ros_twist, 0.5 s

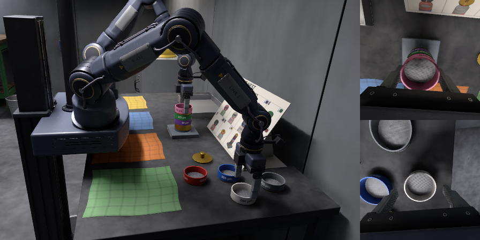R 517 -413 57, 0 1 -100, 1 -100 -1, 102. L 438 104 129, 0 0 -100, 0 -100 0, 78. Base. Camera 133 -1077 552, 22 90 -37, 97 -22 5

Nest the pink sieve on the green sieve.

right_twist: {linear: {x: 0.000, y: 0.000, z: 0.000}, angular: {x: 0.00, y: 0.00, z: 0.00}}
right_gripper: {position: 0.103}
left_twist: {linear: {x: 0.000, y: 0.001, z: -0.014}, angular: {x: 0.00, y: 0.00, z: 0.00}}
left_gripper: {position: 0.055}
cmd_vel: {linear: {x: 0.000, y: 0.000}, angular: {z: 0.000}}
